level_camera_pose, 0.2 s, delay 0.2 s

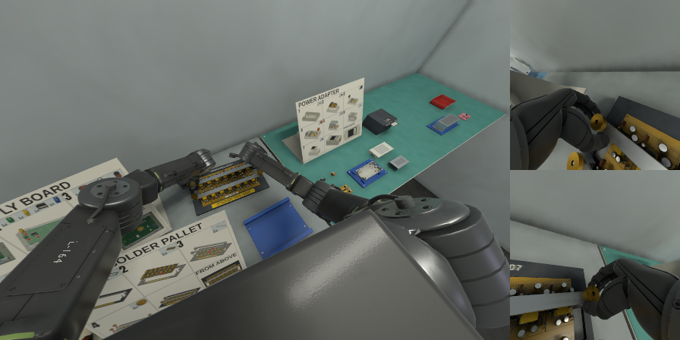R -3 653 496, 0 100 0, 27 0 96, 19, tips 12 22 104, 20 55 105, 5 53 105, -8 35 47, -18 35 43. L -279 652 372, 0 100 0, 100 0 2, 34, tips 13 -16 104, 20 -62 105, 5 -63 105, -8 -33 56, -18 -33 50. Base. Camera 1498, 0 83 56, 100 0 0
R499663374500600500527500596019t500500500i500500500m500500500r500500500l500500500 L430663343500600500600500502034t500500500i500500500m500500500r500500500l500500500 B500500500

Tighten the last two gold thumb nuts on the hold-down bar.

R499663374500600500527500596021t500499500i500502500m500501500l500499501 L429663344500600500600500501020t500493500i500507500m501507500
